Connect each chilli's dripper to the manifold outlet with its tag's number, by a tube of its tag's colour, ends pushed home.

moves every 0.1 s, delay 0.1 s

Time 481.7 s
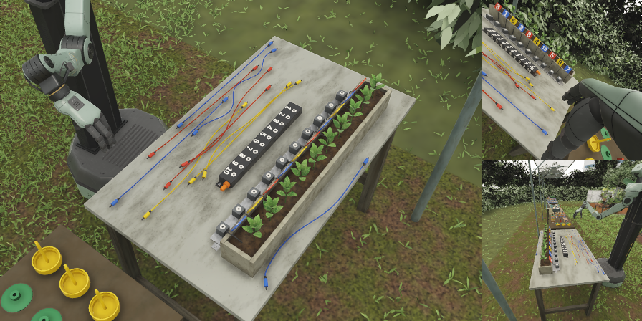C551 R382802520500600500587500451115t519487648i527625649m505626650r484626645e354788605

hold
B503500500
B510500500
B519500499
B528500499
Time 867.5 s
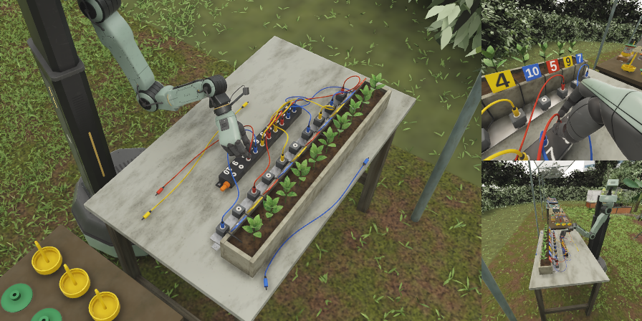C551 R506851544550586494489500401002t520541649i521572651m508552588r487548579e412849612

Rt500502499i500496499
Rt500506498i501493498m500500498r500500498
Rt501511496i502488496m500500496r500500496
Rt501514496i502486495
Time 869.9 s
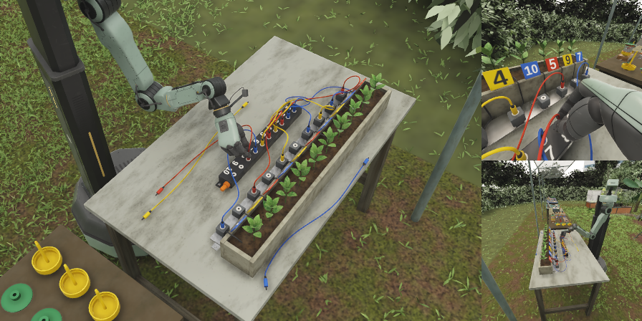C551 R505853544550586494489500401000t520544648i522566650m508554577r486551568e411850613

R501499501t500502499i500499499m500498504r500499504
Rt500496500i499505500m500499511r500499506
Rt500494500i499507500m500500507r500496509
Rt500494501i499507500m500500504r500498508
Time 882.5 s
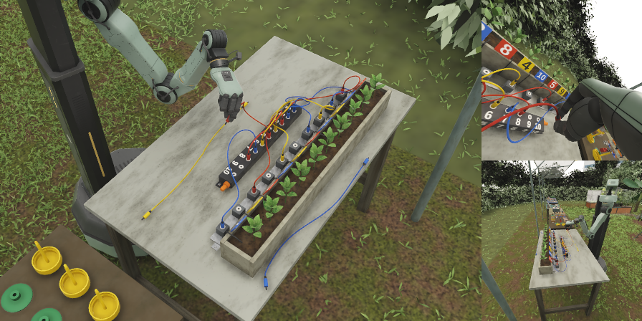C551 R496817561499595468542472414000t520544648i522570650m508554576r486551568e431840617

R542489526510506480500
R542490526511507481500
R542489526512508483500
R543490526512508486500
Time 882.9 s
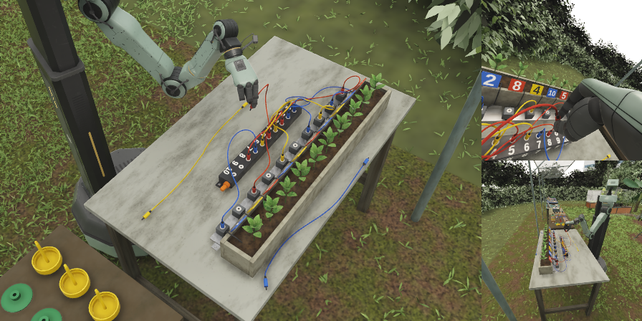C551 R514813572521596481526475407000t520544648i522570650m508554576r486551568e440834620

R545495522512509488500
R546503516512510488500
R540518500510511489500
R532531485508512490500
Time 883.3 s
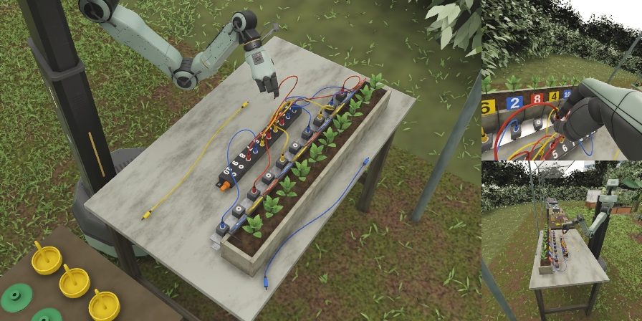C551 R535813581537593493508490401000t520544648i522570650m508554576r486551568e449827621

R523539474506512491500
R515542469504512491500
R511544469503513491500
R510543472503513492500
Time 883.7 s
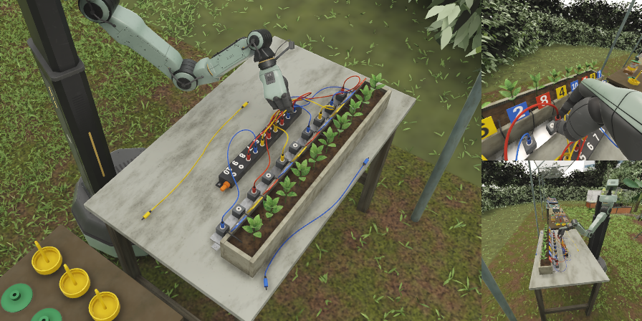C551 R545832568548587493486500401000t520544648i522570650m508554576r486551568e446829617

R508539477502511495500
R505535483501509498500
R503530490500506500500
R501523495500503501500
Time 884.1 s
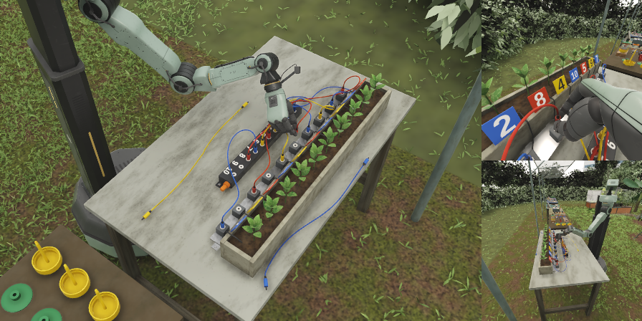C551 R549848560551585488473503404000t520544648i522570650m508554576r486551568e445829616

R499513498500501501500
Rt501509498i502489497
R500500500t500505499i501493498
Rt500504499i501494498m500500501r500500501
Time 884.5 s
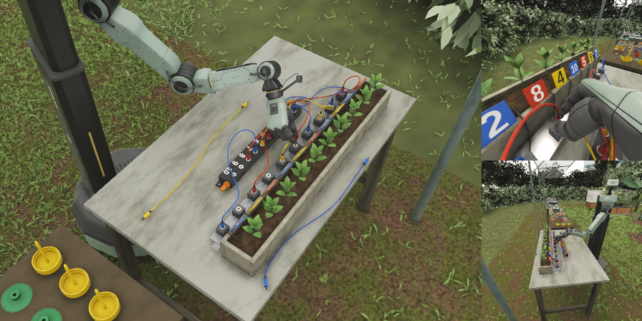C551 R549851560550586488472503404000t520543648i522569650m508554576r486551568e445829616

hold
Rm500499502r500499502
hold
R499500500501500500500
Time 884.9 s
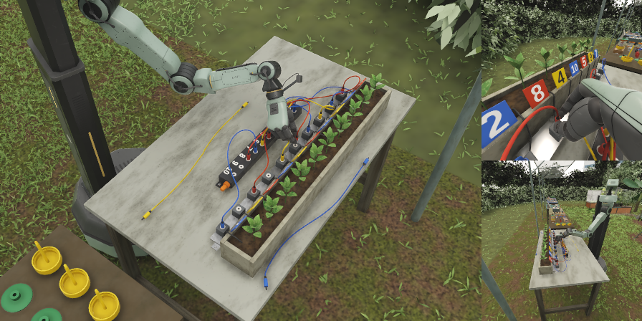C551 R549851560550586488472503404000t519542648i522569650m508553577r487551569e445829616

R499502499503500498500
R499504498505500497500
R499504499504500498500
R499504499501500499500
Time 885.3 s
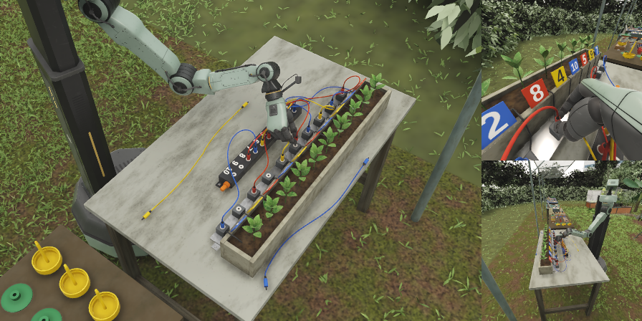C551 R549852560552585492472508404000t519542648i522569650m508553578r486550570e444830614

R500505500
R500504500
R499503500
Rt501508498i501492498m500501499r500501499
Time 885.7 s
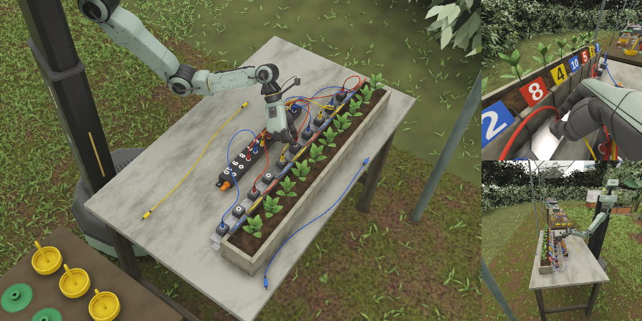C551 R548853560553584492472508404000t519542648i522569650m508553578r486550570e444830615

R500502500t501509498i501491498
Rt501511497i501489497m500501498r500501498
Rt502514496i502486495m500500499
R500504501t502519494i503481493
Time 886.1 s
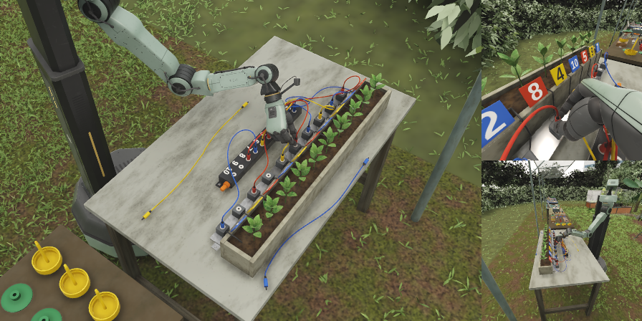C551 R548853559553584492472508404000t519543648i522568650m508554576r486552568e443830614

R500506501
R500507501
R500508500
hold
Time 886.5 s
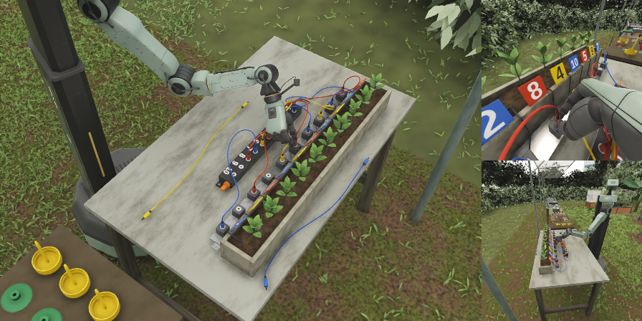C551 R548854559553584492472508404000t519543648i522568650m508554576r486552568e443831615

R500506501
hold
hold
R501502500
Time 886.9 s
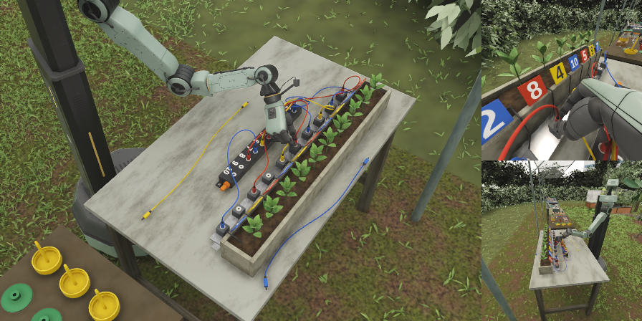C551 R548855560553584492472508404000t519543649i522568650m508554576r486552568e443831615

R501500500
R501499500t501514495i502487495m500500502r500499502
Rt501503498i501497498m500496505r500499506
Rt501496500i500504500m500499511r500497511
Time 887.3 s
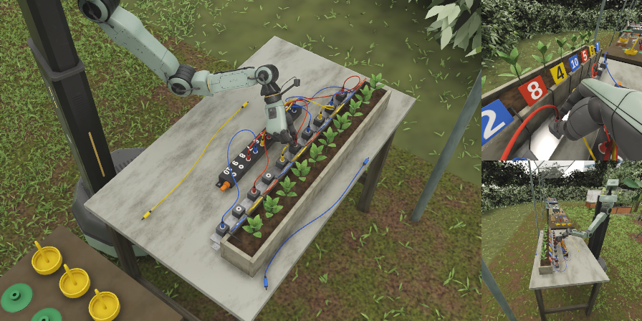C551 R548854559553585492472509404000t519543648i522569650m508554577r487551569e443830615

Rt501495500i500505500m500500510
Ri499505501m500501507r500499506
Ri499504500
R502496501498500501500m500500502r500500501
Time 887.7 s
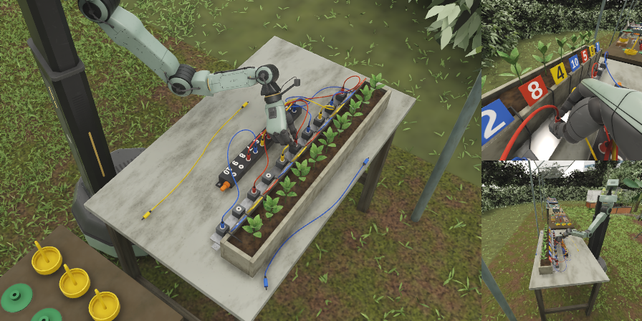C551 R548854560553585492472509404006t520538648i521574650m508552588r487549579e443830615

R503491501496500503500
R503489501495500504500
R503491501496500503500i500499500
R502494501497500502500
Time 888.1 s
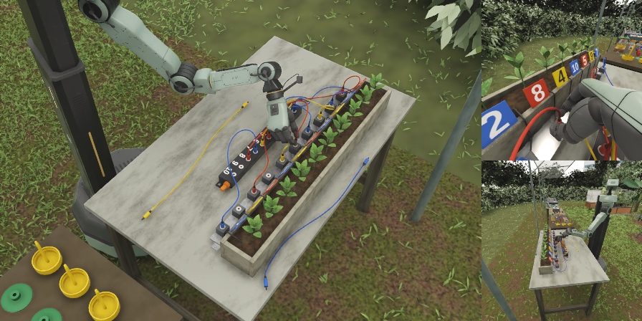C551 R550850560549586487472501404006t520538648i521575650m508552590r487548580e446828616

hold
R500500500
Ri500499500
Rt500504500i501496500
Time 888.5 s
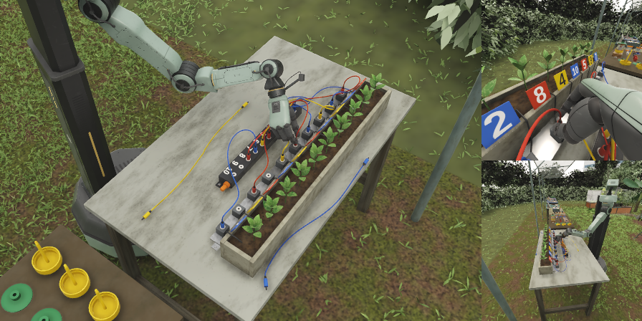C551 R550850560548587486472500404006t520538648i521574650m508552590r487548580e447827616

hold
Ri500496500
Rt500503500i500496500
Rt500503500
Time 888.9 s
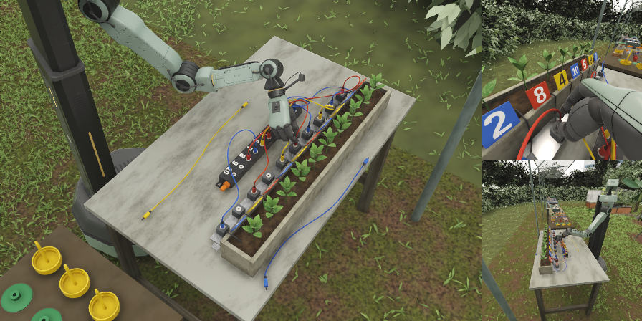C551 R550850560548587486472500404000t520543648i522569650m508552590r487548580e447827616

Rt500502499
Rt500508498i501492497m500500497r500500498
Rt501511497i502488496m500499496r500500496
R500503500t500507498i501493497
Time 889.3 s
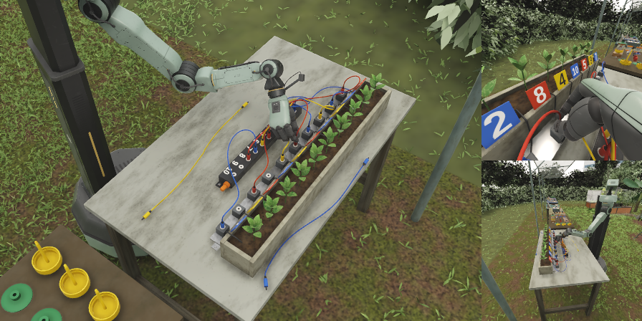C551 R550850560548587486472500404000t520546648i522566650m508552587r487549578e447827616

R499505500i501493498m500500496r500500496
R499508500t500506498m500500496r500500497
R499510500t500508498i501491497m500500496r500500497
R499512501t501510497i502489496m500500496r500501497
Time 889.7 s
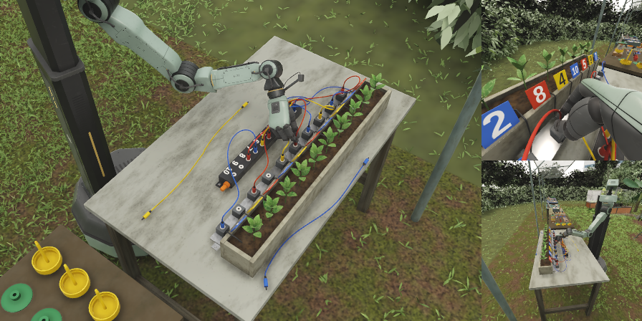C551 R549851560549586485472500404000t520546648i522566650m508552583r487549573e446828616

R499514501t500511497i502488496m500500496r500501497
R500515501i502488496m500500496r500501497
R500516500m500500497r500501497
Ri502490496m500501498
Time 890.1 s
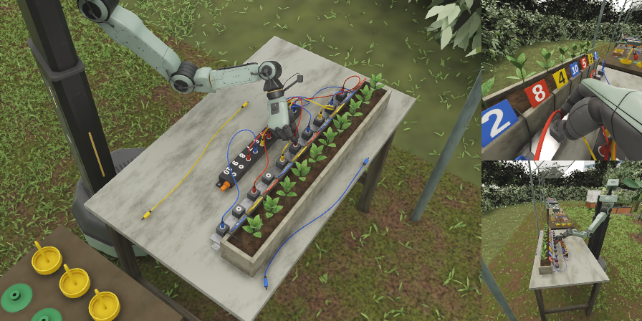C551 R549851560550586485472500404000t521545648i523564649m508552578r487550570e446829616

hold
Rt499510497i501492497m500502498r500502499
R500515501
Rt499511496i500491497
R498518500i501491497
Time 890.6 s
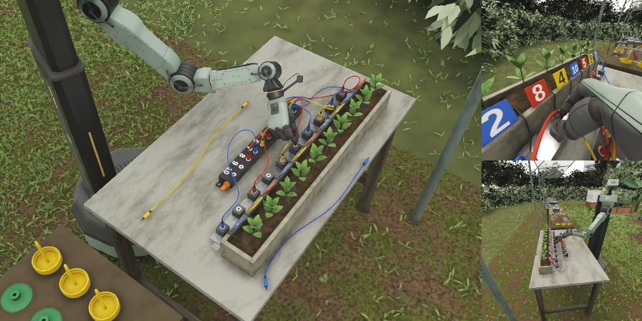C551 R549852560550585485472500404000t522545648i523564649m508554576r487552568e446829616

R497520499
R498520499
R499519499t499513496i501490496
R500519500t498514496i501489496
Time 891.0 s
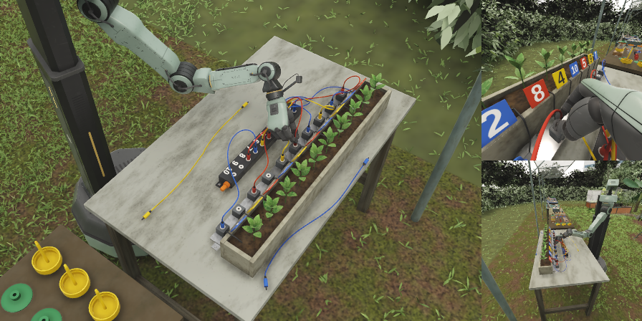C551 R549852559550585485472500404000t523545648i523564649m508554575r487552568e445829616

R500517501
hold
R498516503
R498516502t498512496i502490496
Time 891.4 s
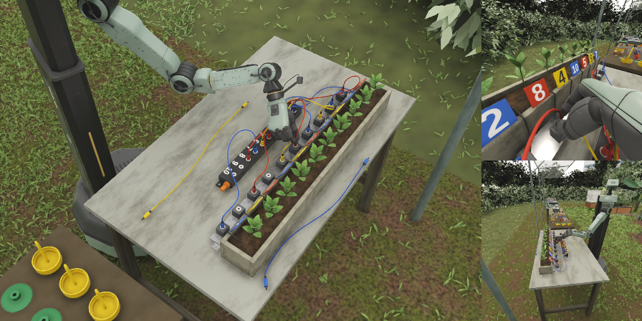C551 R549853559550585485472500404000t523545648i523564649m508554575r487552568e445829616

R498516501t498511496
Rt498510497i501491497
hold
Rt498512496i501489496
R498516501
R498515501t498511496i502491496
R499508501i501491497
R500501500
R500499500t498514496i501488496
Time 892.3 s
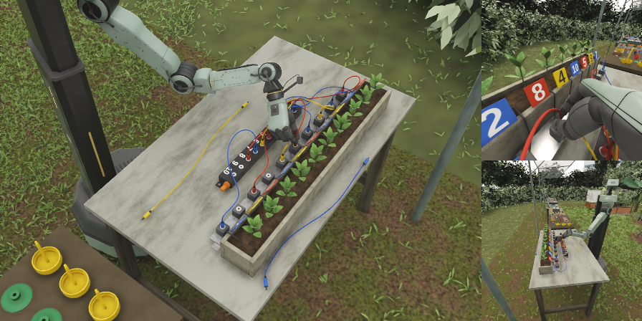C551 R549852559549586485472500404000t523545648i523565649m508554575r487552568e446828616

R499499500
Rt499509497i501493497m500500502r500498502
Rt499500499i500502499m500498507r500497508
Rt498494500i499508500m500497510r500498507
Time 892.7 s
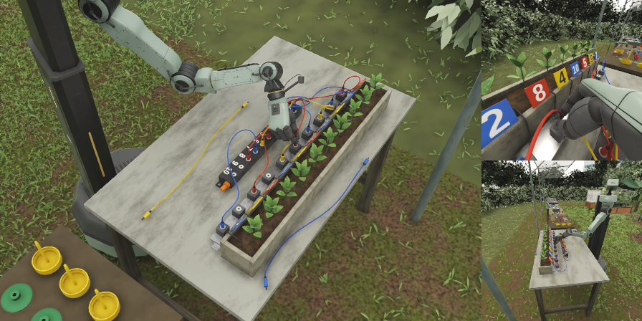C551 R550852559548586486472500404000t521545648i522565649m508554578r487550570e446828616

Rt498493501i499509501m500499510r500497508
R499499500t498494501i499508502r500499506
R498498501i499504501m500501504
R491493505t499496500i499504500
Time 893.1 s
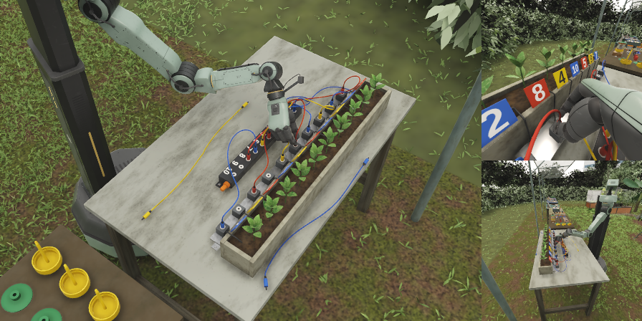C551 R549852559548587486472500404006t519538649i521575651m508552588r487548579e446828616

R483487510t500497500
R478479518
R477475524501498502500m499500501
R483479521502489509500
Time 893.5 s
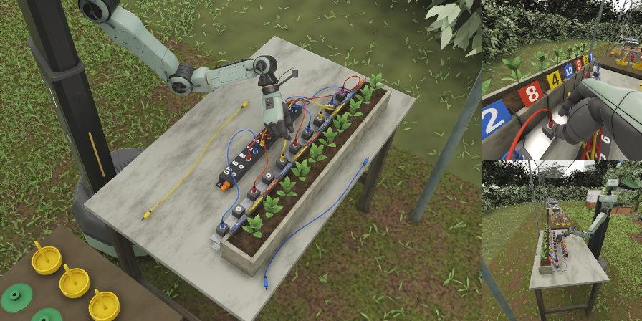C551 R540843567548587487473500404011t519535649i521577650m508553589r487548580e441833619

R490485515503481517500
R493489512502477520500
R495491512501476520500
R494493513499475520500
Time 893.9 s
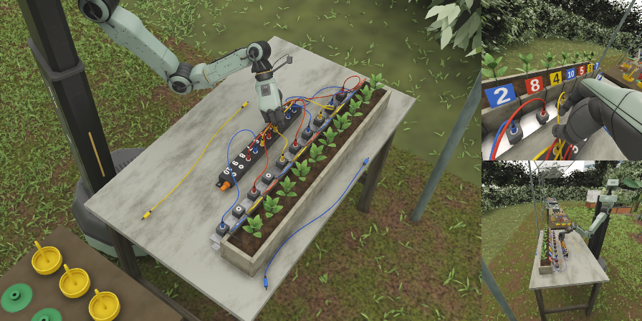C551 R536839573528596500501499400011t519535649i521577650m507553590r487548580e445830618

R494494515497475519500
R493497516495475518500
R493498516494475517500
R493498516492474515500
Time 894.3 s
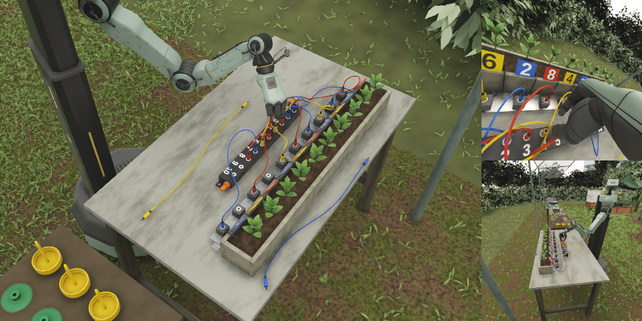C551 R532837579499600499539499408011t519535649i521577650m507553590r487548580e447828619

R492499517491474514500
R491501518490474513500
R491502518489474512500
R490502519488474510500
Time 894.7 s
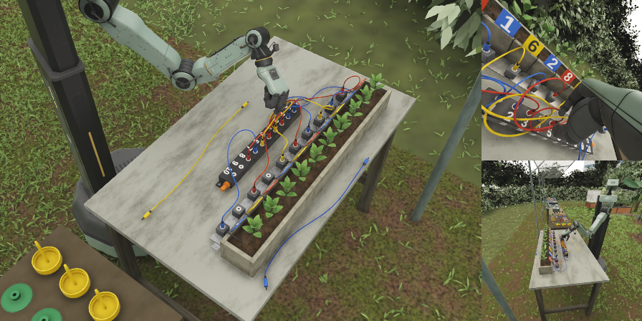C551 R527836586482596480572499431011t519535649i521577650m507553590r487548580e443832624

R490502519487473508500
R489503519487473507500
R488503518487473505500
R487503518487473504500
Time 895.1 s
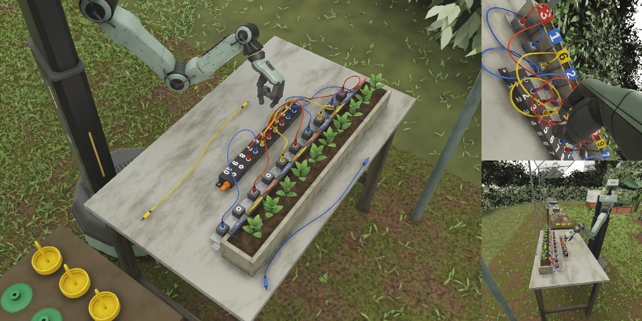C551 R523837594485587453594498466011t519535649i521577650m507553590r487548580e433840630

R486504518488472503500
R485504517488472501500
R485504516489472499500
R485504515490471498500
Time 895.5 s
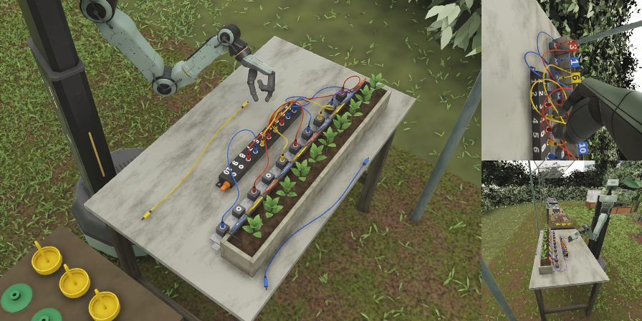C551 R518838601507576435600498509011t519535649i521577650m507553590r487548580e416849631

R485503514491471497500
R485503514492471496500
R485504513493471496500
R486505511494472496500
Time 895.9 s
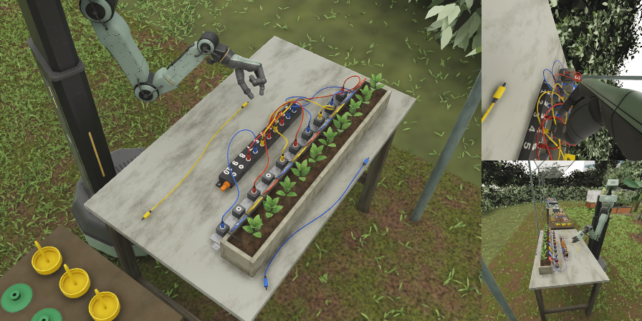C551 R512839608541565436585498552011t519535649i521577650m507553590r487548580e398855630

R488505509495473496500
R488505508497475496500
R489506508498476496500
R490507507498475496500
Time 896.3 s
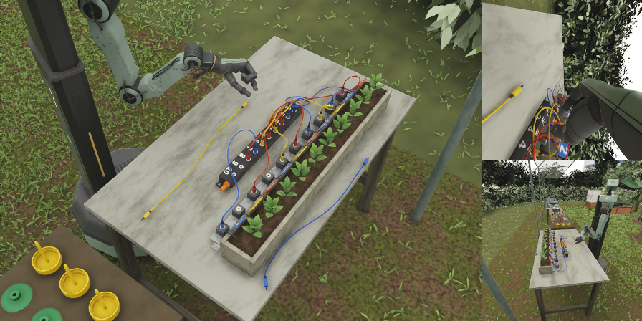C551 R508840613568557453558498582011t519535649i520577650m507553590r487548580e387857629

R491508506499475497500
R492509505500475498500
R492511505500472498500
R493514504500470498500
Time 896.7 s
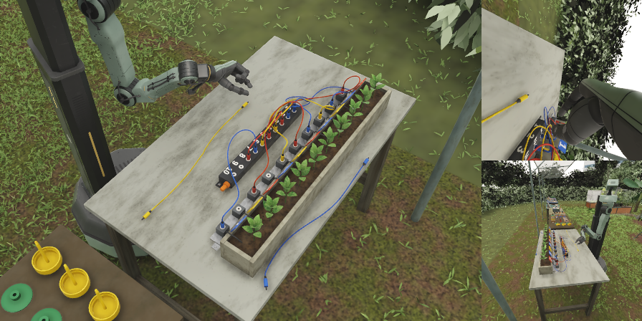C551 R504843618584552482522498598011t519535649i520577650m507553590r487548580e387856626

R495516501501469498500
R496518500501469499500
R498520498501471500500
R500523497500474501500
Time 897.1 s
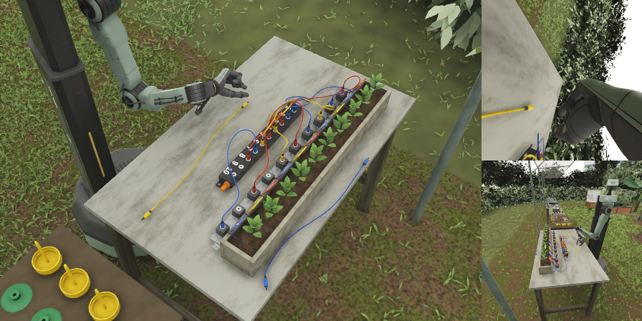C551 R502850620585548522476498597011t519535649i520577650m507553590r487548580e398854618

R501524497500483501500
R500523499500493501500
R499516500
hold
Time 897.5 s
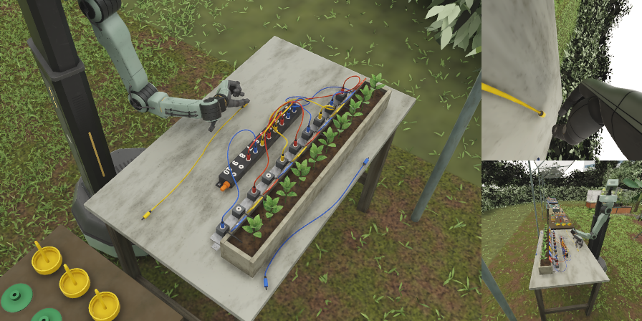C551 R501860621578548540456498590011t519535649i520577650m507553590r487548580e402852615

hold
hold
R501505500500500501500
R501510500500500502500
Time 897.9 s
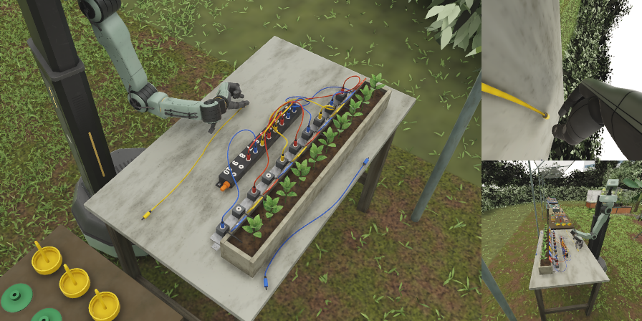C551 R501861620578548539456498590011t519535649i520577650m507553590r487548580e402852615

R500512500499500502500
R500511500
R500510500500500501500
R501509499
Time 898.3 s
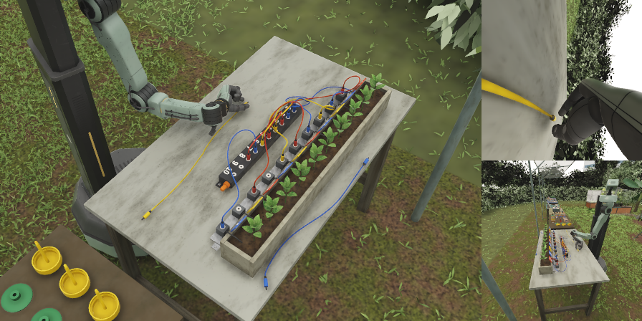C551 R502866620577550539456497590011t519535649i520577650m507553590r487548580e402853615

R504505496
R507501493
R508500493
R507500494
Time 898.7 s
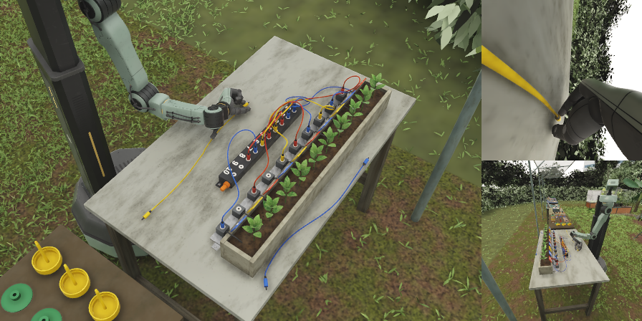C551 R504868618577551539456497590011t519535649i520577650m507553590r487548580e405852614

R507499493
R507500493t500502500i500498500
R507500492t500503499m500500499
R506500492t501509498i501493498m500500497r500500498
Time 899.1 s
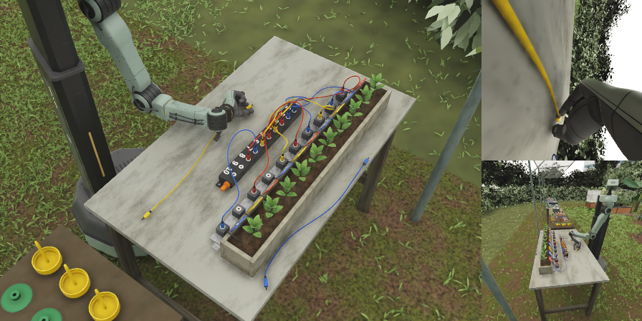C551 R507868615577551539456497590010t519536649i521577650m507553590r487548580e408850611

R507500490t500501500i500499500m501500500r500500499
R507500489t500504499i501496499m500500499
R505499493t500506498i501493498m500500497r500500497
Rt500498501i500501501m500500501r500500501
